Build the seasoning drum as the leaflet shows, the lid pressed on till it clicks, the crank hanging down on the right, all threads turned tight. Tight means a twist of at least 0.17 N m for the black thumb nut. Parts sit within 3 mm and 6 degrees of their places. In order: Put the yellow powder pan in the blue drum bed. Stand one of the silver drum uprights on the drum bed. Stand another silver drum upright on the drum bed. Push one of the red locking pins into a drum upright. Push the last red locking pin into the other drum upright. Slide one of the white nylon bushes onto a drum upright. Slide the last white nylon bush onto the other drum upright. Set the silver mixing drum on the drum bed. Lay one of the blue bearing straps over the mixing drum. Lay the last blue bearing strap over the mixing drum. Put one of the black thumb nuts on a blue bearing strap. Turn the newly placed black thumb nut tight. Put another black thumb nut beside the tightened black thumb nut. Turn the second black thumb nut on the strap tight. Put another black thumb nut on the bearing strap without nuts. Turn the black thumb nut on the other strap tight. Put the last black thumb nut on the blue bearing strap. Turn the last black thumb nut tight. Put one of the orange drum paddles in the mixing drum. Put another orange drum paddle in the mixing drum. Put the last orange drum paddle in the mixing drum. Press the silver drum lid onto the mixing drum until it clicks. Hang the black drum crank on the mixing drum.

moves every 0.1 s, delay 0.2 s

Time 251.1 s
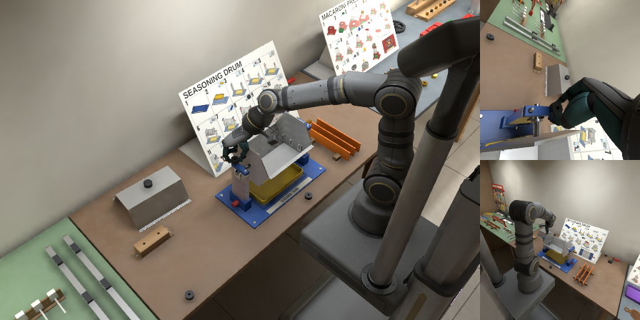C546 R496729475502600500400502500008t512525604i513555605m506537554e585651447

R499499500501546501500
R499499500501548501500
R499498501502550501500
R499498502502556501500
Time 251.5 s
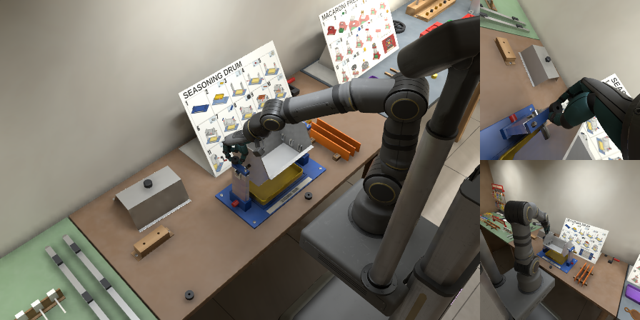C546 R496729474501600499412502548008t512525604i513555605m506537553e588650444

R499498503502565500500
R498498503502573500500
R498499502502578500500
R499499502503580500500
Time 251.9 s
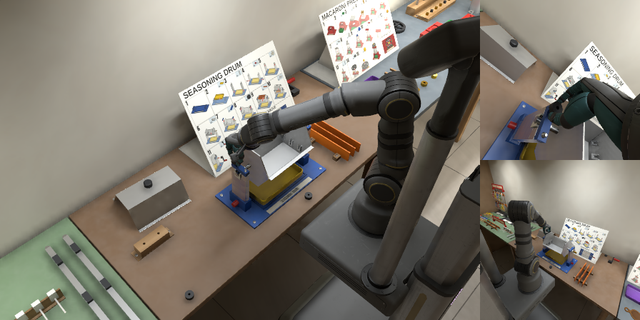C546 R496729474501600498454502589008t512525604i513555605m506537553e584651445

R500499502502580499500
R501499501502580498500
R501499501501580498500
R501499501501581498500
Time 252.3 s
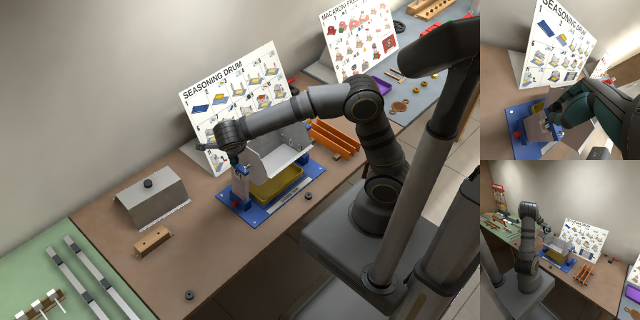C546 R495729474499600499535501594009t512525604i513555605m506537553e566656450

R501499501500581498500e456538512
R501499501500573498500e465533506
R500499501500561498500e475526501
R500498501500543499500
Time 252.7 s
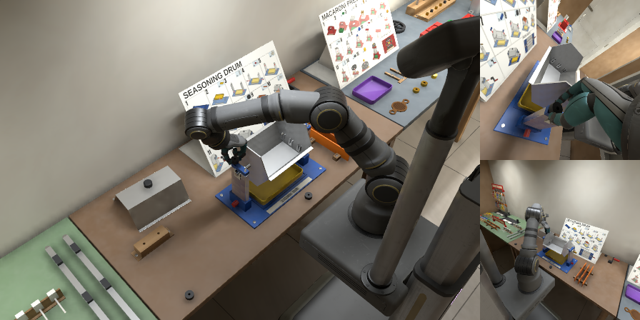C546 R495729474499600500594501535009t512525604i513555605m506537553e550667454

R500498501500525499500
R500498501500512500500
Rt503508498i501492497m500500499
hold
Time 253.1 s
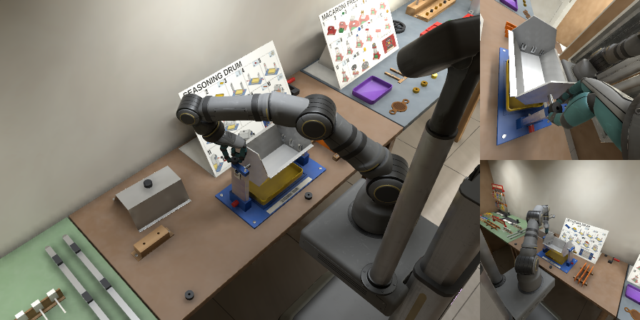C546 R495729474500600501599500489009t512525604i513555605m506537553e544673455

hold
Ri501491498
hold
hold
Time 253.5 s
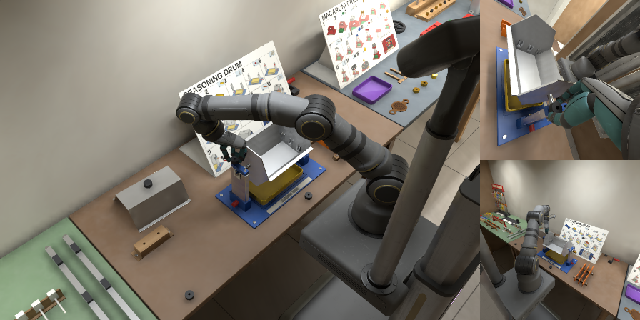C546 R495729474500600501599500487009t513525604i513555605m506537552e544674455

R501498501
hold
hold
R501498501t501508499
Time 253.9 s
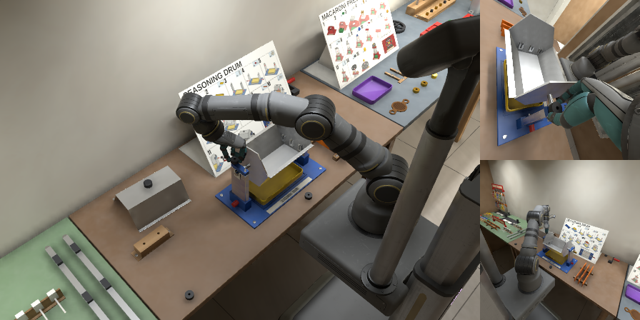C546 R495728474500600501599500487009t513525604i513555605m506537552e544674455

R502498501499498500500t501504499i501496499
R502498501499494500500t500500499i500501500
R502498501499486500500t500499500
R502498501499475500500t500498500i500502500
